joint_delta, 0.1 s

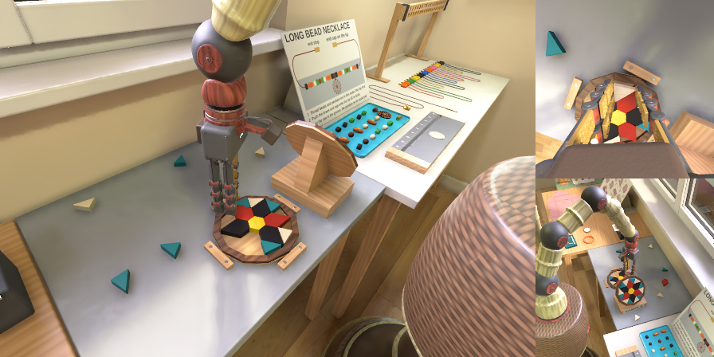R joints -49 25 35 90 1 30 -5, 395 425 816, 0 1 -100, 80 -60 -1, 34. Torso joints 223. Camera 7 527 1202, 69 -33 -64, -39 -92 5

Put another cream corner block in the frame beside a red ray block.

R500509504496501492499498
